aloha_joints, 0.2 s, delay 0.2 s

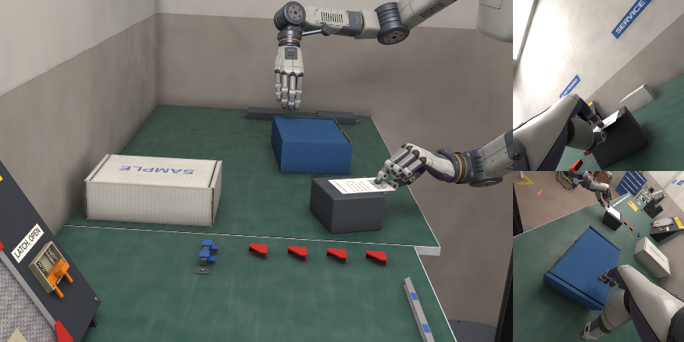R joints 43 34 -42 77 77 -85 -70, 554 -208 131, 1 -14 -99, -8 99 -14, 93, tips 14 -7 124, 21 100 126, 4 102 125, -13 101 122, -28 101 104. L joints 12 52 -89 105 -71 -98 126, 377 287 79, 78 25 -57, -55 -18 -82, 0, tips 15 -36 125, 16 -56 127, 6 -43 74, -10 -40 66, -22 -39 59. Torso joints 826. Camera 615 1524 520, 2 -94 -33, -100 -3 5
[0.208, 0.907, -1.557, 1.840, -1.246, -1.705, 2.197, 0.00, 0.015, -0.036, 0.125, 0.016, -0.056, 0.127, 0.006, -0.043, 0.074, -0.010, -0.040, 0.066, -0.022, -0.039, 0.059, 0.746, 0.587, -0.730, 1.340, 1.338, -1.483, -1.220, 0.97, 0.014, -0.007, 0.124, 0.021, 0.100, 0.126, 0.004, 0.102, 0.125, -0.013, 0.101, 0.122, -0.028, 0.101, 0.104, 0.826]

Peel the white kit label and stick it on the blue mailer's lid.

[0.209, 0.907, -1.556, 1.838, -1.244, -1.703, 2.198, 0.00, 0.017, -0.056, 0.117, 0.020, -0.034, 0.117, 0.006, -0.043, 0.071, -0.010, -0.040, 0.063, -0.021, -0.039, 0.056, 0.747, 0.586, -0.731, 1.338, 1.337, -1.483, -1.221, 0.97, 0.014, -0.007, 0.124, 0.020, 0.100, 0.126, 0.004, 0.102, 0.125, -0.013, 0.101, 0.122, -0.028, 0.101, 0.104, 0.826]
